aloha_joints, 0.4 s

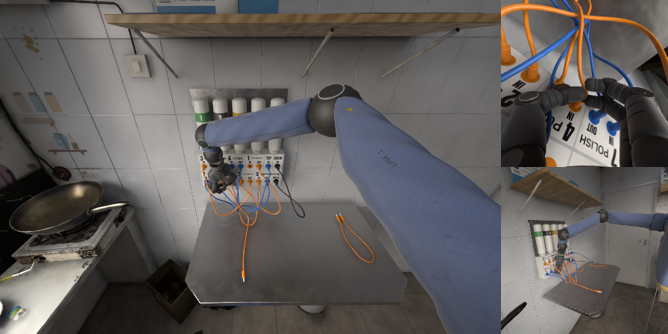R joints 104 -7 -114 75 -66 -2 43, 885 242 196, 39 -1 -92, -59 76 -26, 0, tips 0 -9 155, 15 9 158, -15 10 159. Torso joints 714. Base. Head 7 31. Camera 139 7 774, 85 11 -51, 13 -99 0
[1.823, -0.124, -1.998, 1.304, -1.152, -0.036, 0.748, 0.00, 0.000, -0.009, 0.155, 0.015, 0.009, 0.158, -0.015, 0.010, 0.159, 0.714, 0.000, 0.000, 0.000, 0.130, 0.537]

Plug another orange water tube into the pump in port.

[1.822, -0.149, -1.996, 1.254, -1.202, 0.029, 0.721, 0.00, 0.000, -0.002, 0.150, 0.015, 0.000, 0.154, -0.015, -0.001, 0.153, 0.714, 0.000, 0.000, 0.000, 0.129, 0.538]
